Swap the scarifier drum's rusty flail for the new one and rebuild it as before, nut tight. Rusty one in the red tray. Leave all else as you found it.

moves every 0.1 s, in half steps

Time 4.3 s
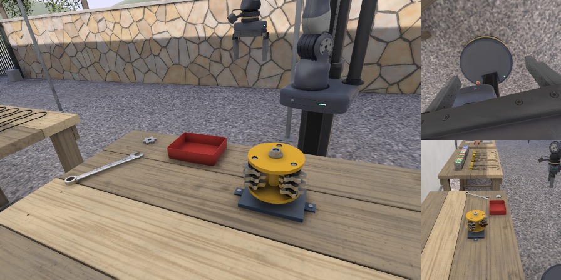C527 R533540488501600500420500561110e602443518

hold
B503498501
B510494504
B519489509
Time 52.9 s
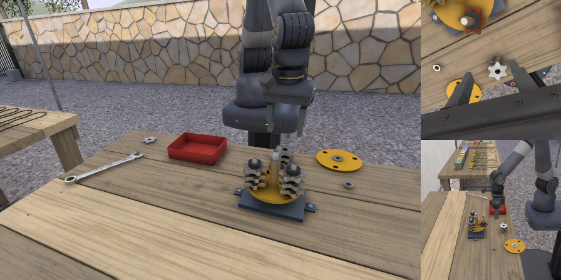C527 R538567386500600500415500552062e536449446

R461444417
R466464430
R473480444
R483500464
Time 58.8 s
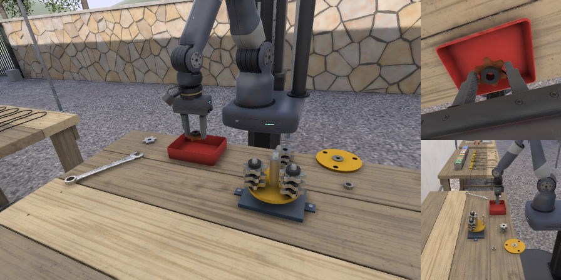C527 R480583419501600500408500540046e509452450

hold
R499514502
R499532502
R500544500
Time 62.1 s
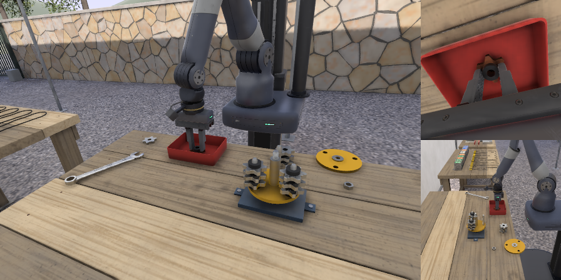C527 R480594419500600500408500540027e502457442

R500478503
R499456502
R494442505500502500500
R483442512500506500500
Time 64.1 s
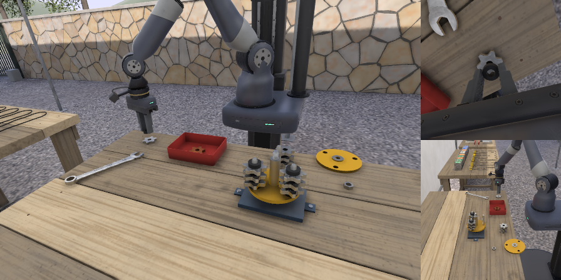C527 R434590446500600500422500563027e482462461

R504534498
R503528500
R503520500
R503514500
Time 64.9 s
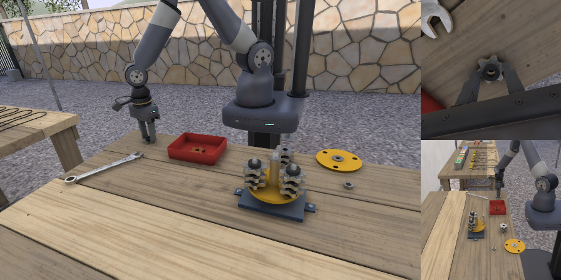C527 R435596445500600500423500564045e478466459

hold
hold
hold
hold
hold
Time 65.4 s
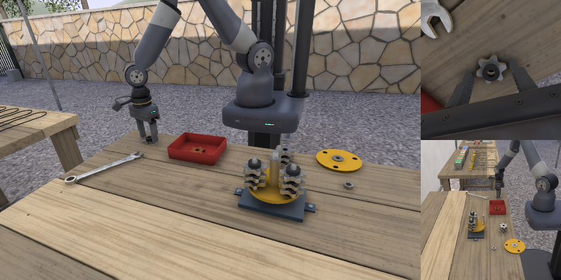C527 R435596445500600500423500564062e478466459

R502508501
R502514501
R500512500
R500504500500500500500
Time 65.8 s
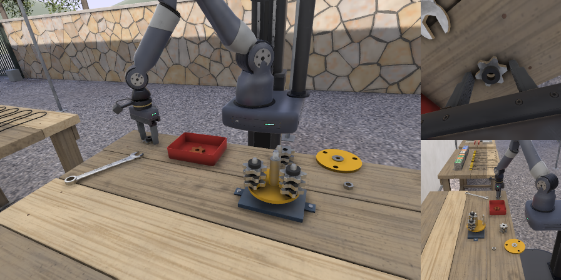C527 R435598445500600500423500564062e477467459

hold
R502498501500500500478
hold
hold
hold
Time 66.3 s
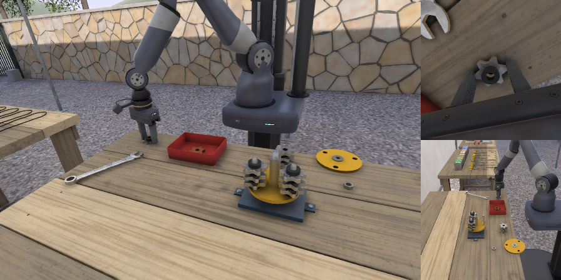C527 R435598445500600501423500564051e477467459

hold
hold
R501480498
R508458493
R530446478500498500500
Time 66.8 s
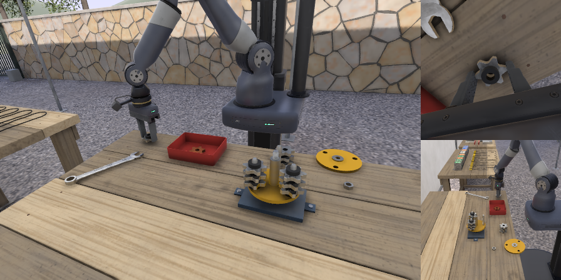C527 R435594445500600500423500564051e479465459

R555446459
R578452439500496500500
R593458426
R600462421498496499500
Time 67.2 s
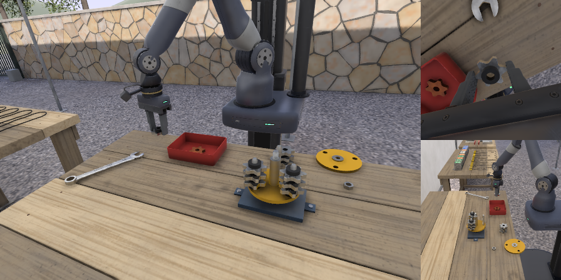C527 R450584433499600501421499562051e494456456

R601462422498496499500
R601462422498496499500
R603462420500496497500
R601462419500496497500
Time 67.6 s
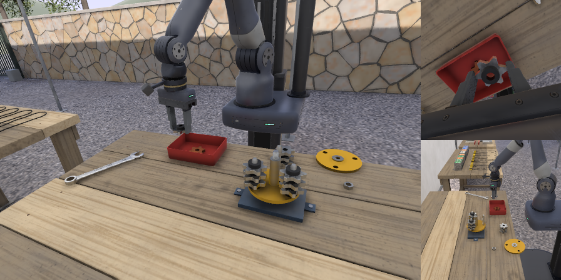C527 R472576416499600501420499559051e509451453

R600462421498496499500
R599462422498496499500
R599462422498496499500
R600462421498496499500
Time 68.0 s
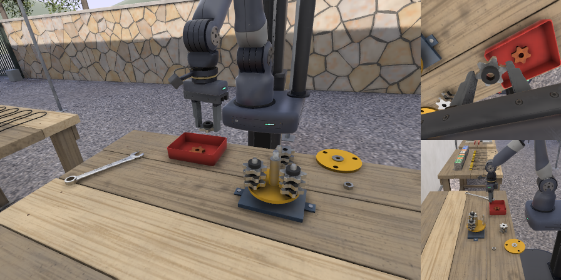C527 R494568399499600501418499557051e521448451

R599462422500496497500
R601460419500496497500
R600462421498496499500
R597468424498496499500
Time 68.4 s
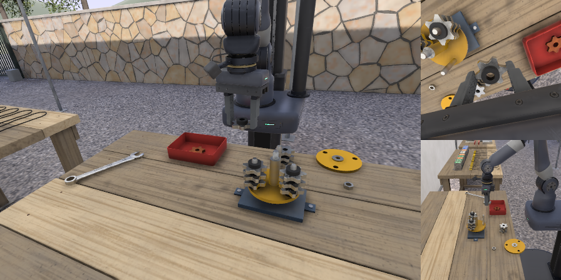C527 R515560383499600501416499554051e529449448

R590476430500496497500
R569500444500496497500
R546522460
R524528478
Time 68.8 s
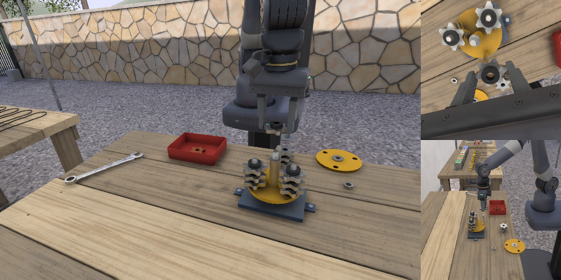C527 R530560371500600501415500552051e533452439

R509524492
R500514500
hold
hold
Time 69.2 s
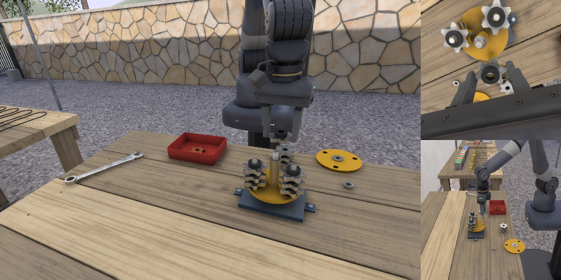C527 R531563370501600501415500552051e533453437

hold
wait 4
R498510503
R498522503
R500524503
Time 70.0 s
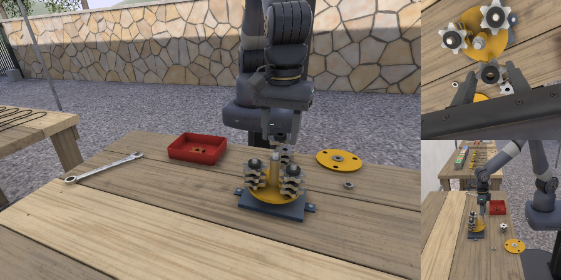C527 R531566370500600501415500552051e533454435

R502520501
R499524502
R499534502
R499550502
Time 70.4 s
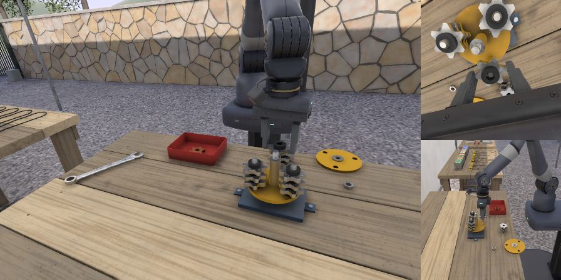C527 R531572370500600501415500552051e533456432

R499560502
R499554502
R499542502
R499526502
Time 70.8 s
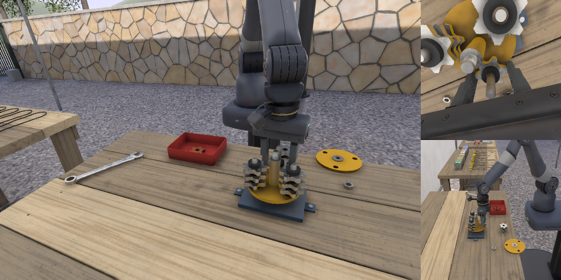C527 R531584370500600501415500552051e533461425

R499514502
hold
R500500503500498500511
hold
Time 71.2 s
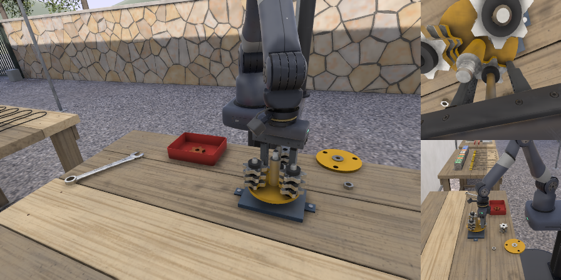C527 R531586370500600501415500552053e533462423

hold
hold
hold
hold
R499480502
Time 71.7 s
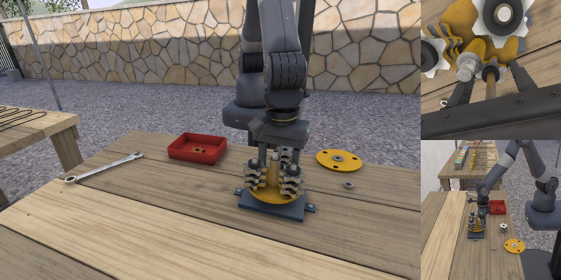C527 R531585370500600501414500552062e533461423

R499460502
R499440502
R499430502
R499424504
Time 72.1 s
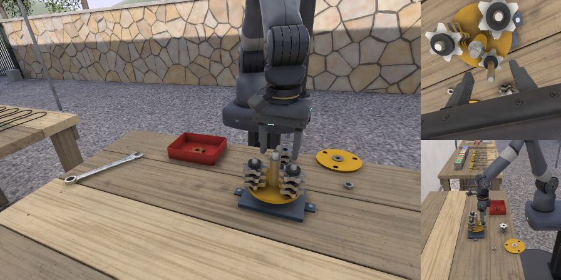C527 R531572370500600500414500552062e533457430

R501426506
R506440518
R514460534
R522492553
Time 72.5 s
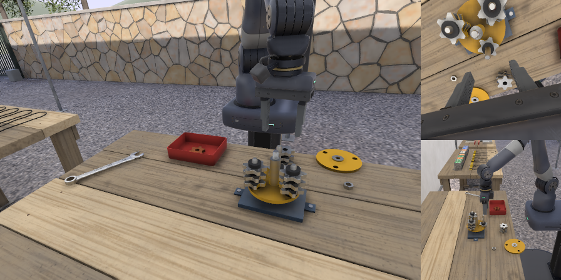C527 R533561375500600500414500552062e534451440

R530522569
R536548581
R536560587
R534562574
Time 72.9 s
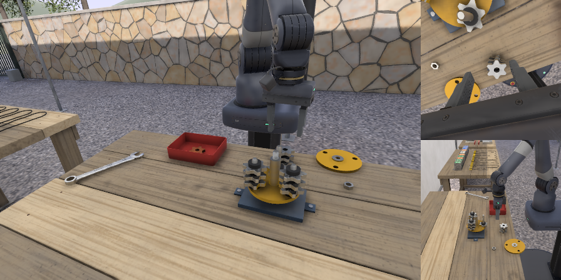C527 R541572392500600500414500552062e537449446

R524556557
R514546534500500500500
R505534516
R501518506
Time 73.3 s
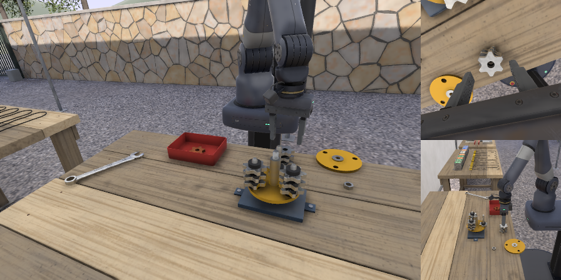C527 R544581398500600500414500552062e539450443

hold
hold
R499518502
R499538502
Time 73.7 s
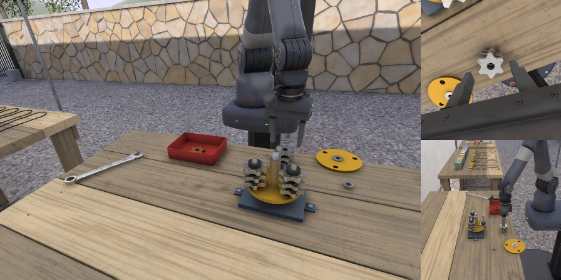C527 R544584398500600500414500552062e539451441

R500552500
R500556500
R499552502
R499540502
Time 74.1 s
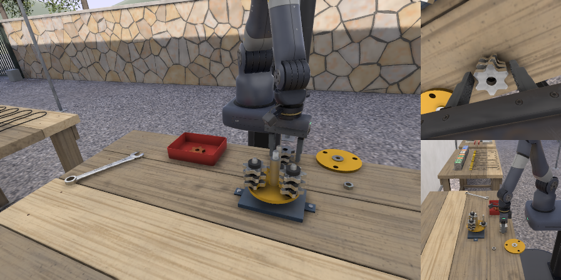C527 R544595398500600501414500552062e540457430

R499524502
R499514502
hold
hold
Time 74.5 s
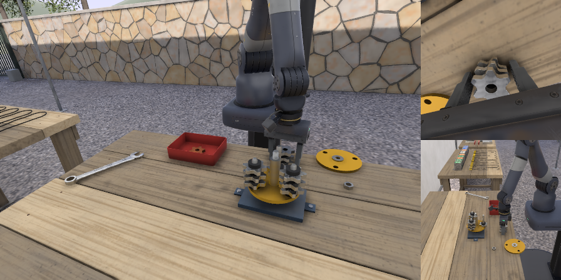C527 R544598398500600500414500552062e540460426

R500498503500500500478
hold
hold
hold
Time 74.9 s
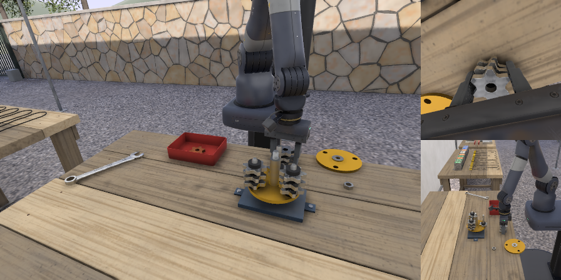C527 R544598398500600501414500552051e541460426

hold
hold
R497478500
R497454500
R497426498
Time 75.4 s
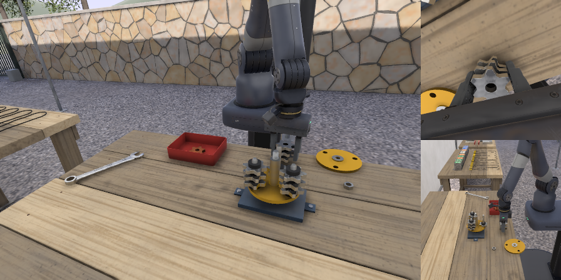C527 R544592398500600501414500552051e540457430

R495404494
R491388483
R485388471
R478408457
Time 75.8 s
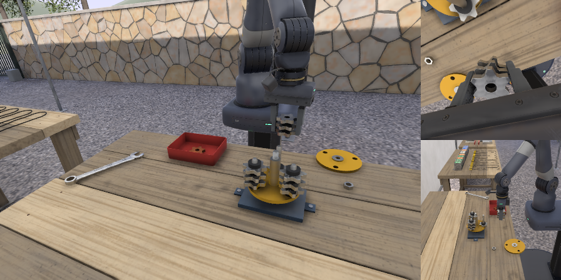C527 R541569393500600500414500552051e537448448

R473428444
R468452430
R463470421
R463486423
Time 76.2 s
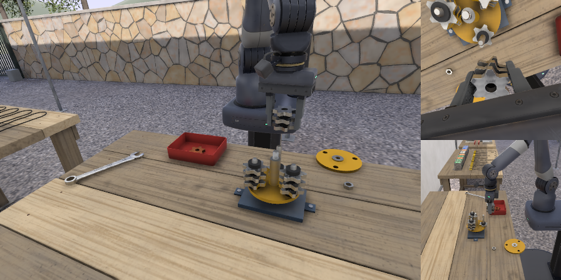C527 R535560377500600501414500552051e535449445

R469496435
R481508462
R489514484
R497510498
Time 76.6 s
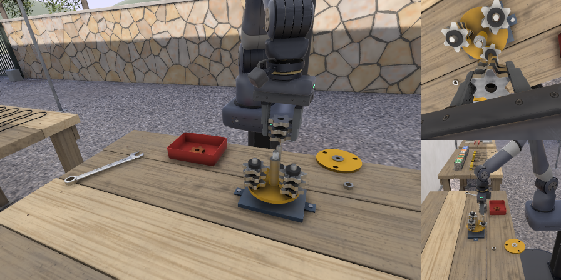C527 R531563370500600501414500552051e533453437

hold
hold
hold
R499510502
R499520502
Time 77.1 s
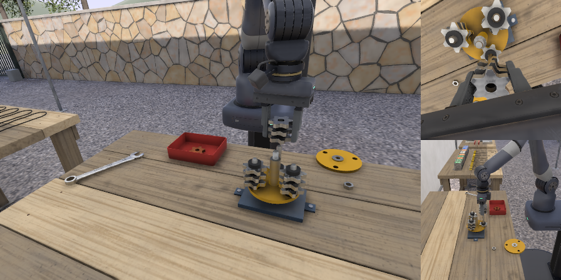C527 R531564370500600501414500552051e533453436

R500520503
R500514503
R499516502
R499522502
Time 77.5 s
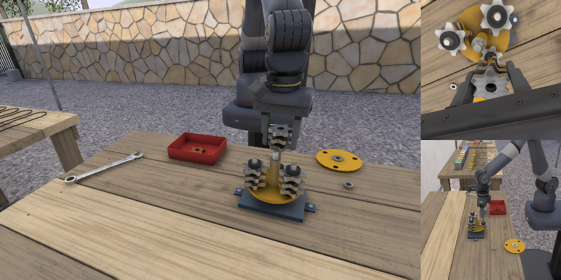C527 R531569370500600501414500552051e533455434

R499534502
R499544502
R499544502
R499530502
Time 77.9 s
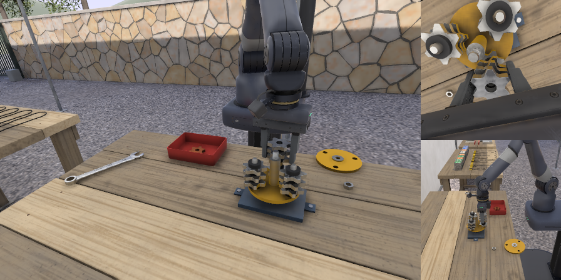C527 R531578370500600501414500552051e533458428

R499518502
R499510502
hold
R500500503500500500511
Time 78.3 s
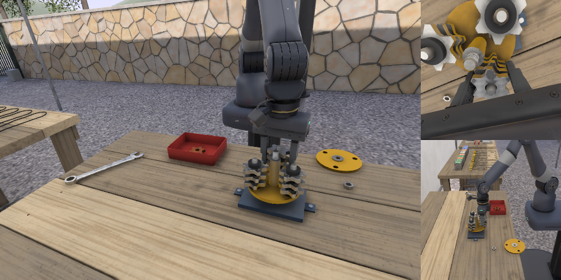C527 R531581370500600501414500552051e533460426

hold
hold
hold
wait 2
R499478502
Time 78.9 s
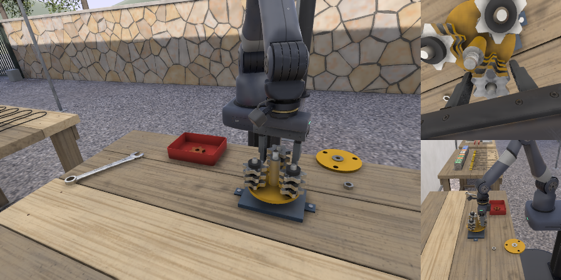C527 R531581370500600501414500552062e533459426

R499456502
R498436503
R499428504502500501500
R509430512509492507500
